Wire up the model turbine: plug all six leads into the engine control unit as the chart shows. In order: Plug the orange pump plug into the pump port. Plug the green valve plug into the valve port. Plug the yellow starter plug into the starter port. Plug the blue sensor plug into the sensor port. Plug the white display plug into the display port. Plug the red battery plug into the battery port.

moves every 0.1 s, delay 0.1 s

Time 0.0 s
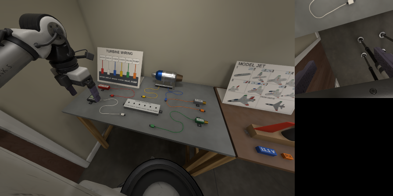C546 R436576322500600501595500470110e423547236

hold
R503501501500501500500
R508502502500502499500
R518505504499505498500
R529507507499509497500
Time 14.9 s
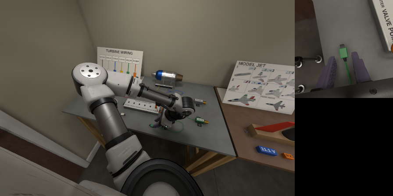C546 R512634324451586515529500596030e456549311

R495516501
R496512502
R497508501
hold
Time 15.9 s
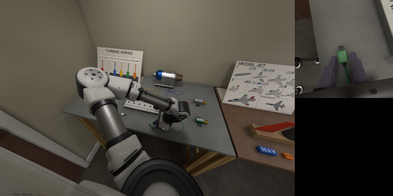C546 R510640325450586515528500596016e456553313

hold
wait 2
R500495500e500495498
R499489500e498489494
R499477501499500497500e491485486
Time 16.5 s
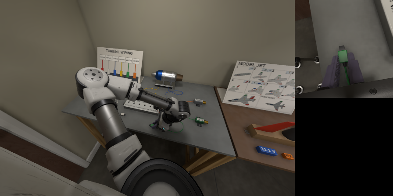C546 R510640325450586514528500596016e456553313

R499467503498500494500e481484477
R499457508497499489500e471486467
R499454512495499483500e464496461
R499461517493499475500e456514459
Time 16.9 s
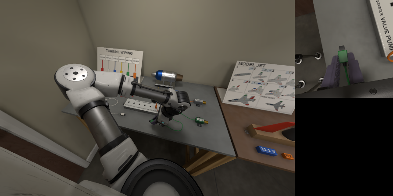C546 R509627326458590512528500596016e448547303

R498472522492500470500e456532463
R497484526491500467500e461547470
R497491528491500466500e469556478
R498496528491499465500e478559485
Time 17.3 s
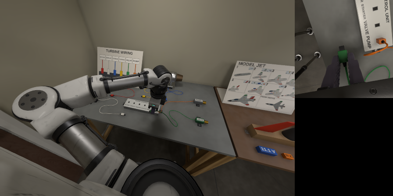C546 R509614335497600501527499596016e432557288

R498499529491499465500e486558490
R498502528490500466500
R498503528490500466500
R498506527491500466500
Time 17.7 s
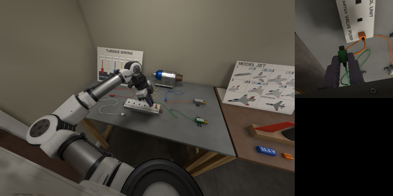C546 R507613347545588488526499597016e425582284

R498510525492499468500
R499517519493500475500
R500522513495500483500
R500520506497500491500
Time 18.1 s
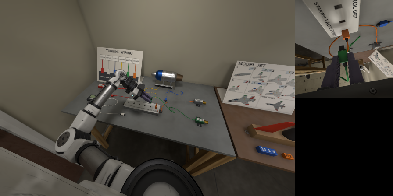C546 R507617357579558479526500597016e429605286

R500515502e502508498
R500508500
hold
hold
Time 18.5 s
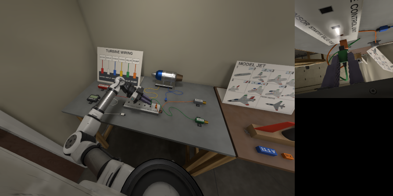C546 R506624358583551478526500597016e431610286

hold
hold
R499504501501500501500
R498508503501500502500
R499510502
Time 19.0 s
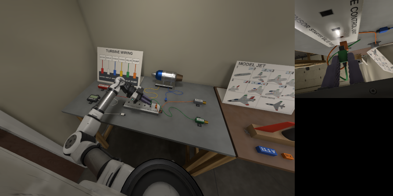C546 R506625359582552478526499597016e431610285

R500510501
R500509500
R500507500
R500507500
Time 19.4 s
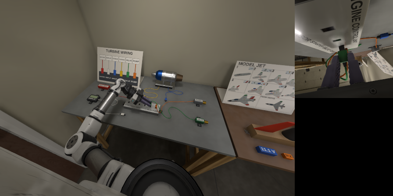C546 R506629359582553478526500597016e431612285

R500508500
R500509501
R500510501
hold
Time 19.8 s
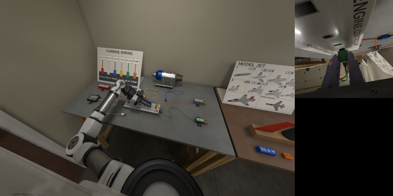C546 R506631359583552478526499597016e432614286

hold
hold
R500502500
R500499500
hold
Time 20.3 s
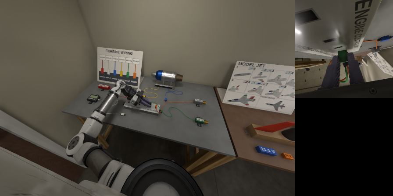C546 R506631359583552478526500597016e432614285

R500498500
hold
hold
R500500500
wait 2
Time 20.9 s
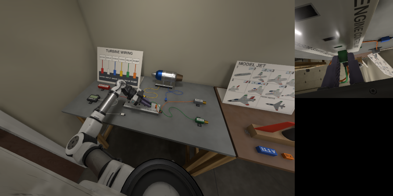C546 R506631359582553478526500597016e432613285

hold
R500500500500500500514
hold
hold
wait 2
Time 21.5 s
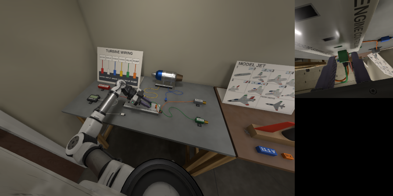C546 R506631359582553478526500597030e432613285

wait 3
R495496501
R490492503
R484483506500499503500
R483475508501499507500
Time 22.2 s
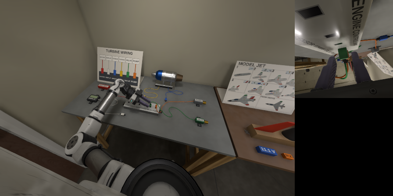C546 R503629360582553479525500597030e432612285

R490466510502500515500
R500463513503500523500e500442523
R508469516504499530500e506434526
R512479519505498534500
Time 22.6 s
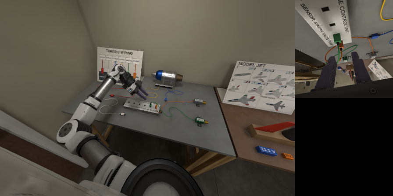C546 R500615365566573481524503597030e430596291

R514487520506498535500
R513491521506498536500e531441529
R513494521506497536500e539445530
R513495522507497536500e546453530
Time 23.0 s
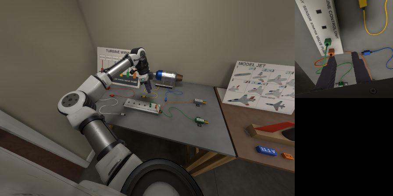C546 R506609373522597489519507598030e439571304

R513498523508498536500e552460529
R512499522508498536500
R510502522508498535500
R506508521508498533500
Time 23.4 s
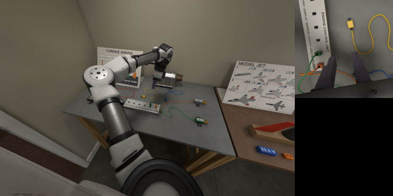C546 R511608382471596499512504599030e461553316

R497518516506499525500
R490525510504499515500e516507509
R487523505e502507503
R491516501
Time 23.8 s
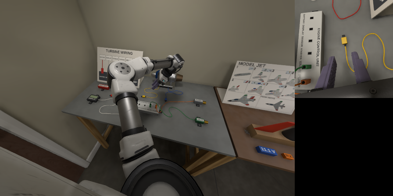C546 R510615388443582505509500600030e476553324

R495509500500501500500
hold
hold
hold
R498502500
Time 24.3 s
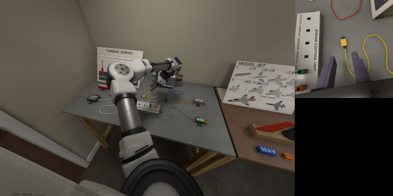C546 R508618388443582506510500599030e475554324

R496506500
R492512501
R489517501
R485521501500501500500
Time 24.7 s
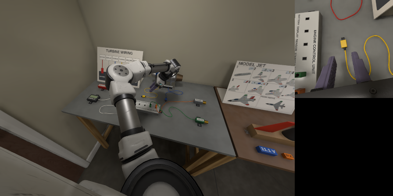C546 R505621389443582506510500599030e474555324

R482524502
R482527502500501500500e490510499
R482527502e491510499
R486525501e492510499
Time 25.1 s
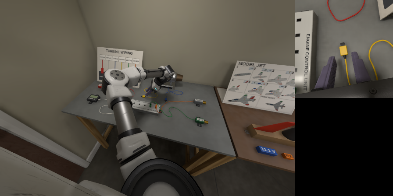C546 R498632389443582507511500599030e470560323

R490521501
R494515501
R496510500
hold
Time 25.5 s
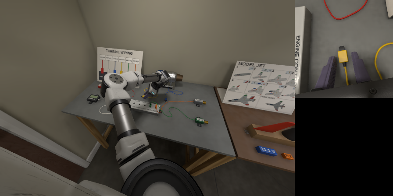C546 R494640390443582507512500599029e467564323

hold
hold
R498503500499500500470
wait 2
R498503500500500500500
hold
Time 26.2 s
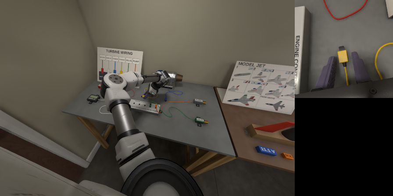C546 R494640390443582507512500599030e467565323

hold
hold
hold
hold
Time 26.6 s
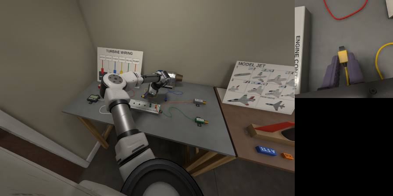C546 R494640390443582507512499599016e467565323

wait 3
R499498501
R499491501
R499478500499500498500
R500466497498500495500e492482491
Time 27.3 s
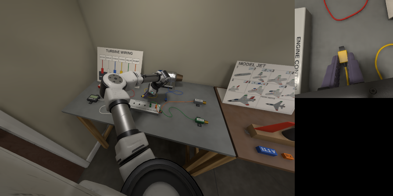C546 R494638390443582507512500599016e467564323

R501456494497500489500e485477485
R501452491496501483500e477478479
R501458485494501475500e467487474
R501469480492502469500
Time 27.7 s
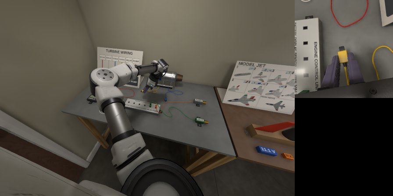C546 R494622388456590504513502599016e461556317

R502481477492502466500
R503490476492502464500
R503495475492502464500e461533472
R502498475492502463500e465541473
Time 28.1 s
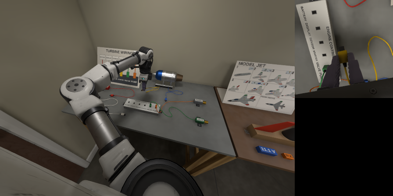C546 R495612379501600495517505598016e444560306

R503501475493502463500e469549473
R503504475493502463500e475555475
R503508476494502465500e481558474
R503513478495502467500e488559477
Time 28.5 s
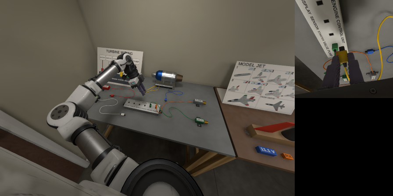C546 R496613368550585485523504597016e431580295

R502519483496501474500e494552480
R501523489497501482500e499541485
R501521495498501490500e501525491
R501516498
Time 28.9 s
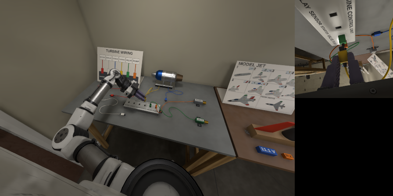C546 R497620361578560480525500597016e428600286

R500508500500500500500
hold
R500501500
hold
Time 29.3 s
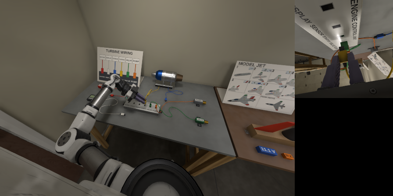C546 R497624361579557479526500597016e428603285

R500501500
R498504502
R497508504
R498510504
R500510501
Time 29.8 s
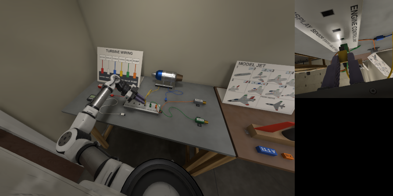C546 R496626361579557479526500597016e429604286

R500508500
R500507500
R500507500
R500508500
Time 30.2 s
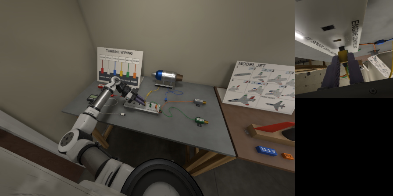C546 R496629362579557479526500597016e429606286

R500510500
R500510500
R501510500
hold
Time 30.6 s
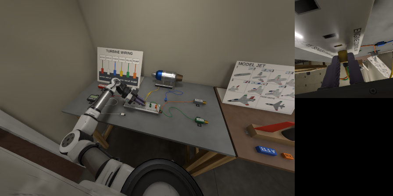C546 R496631362580556479526500597016e430607285

hold
R500502500
R500499500
R500498500
hold
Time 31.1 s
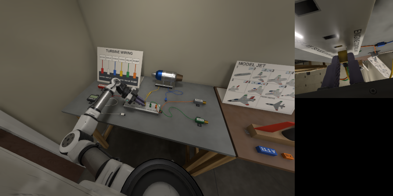C546 R496631362580557479526500597016e430607285

hold
R500498500500500500514
hold
hold
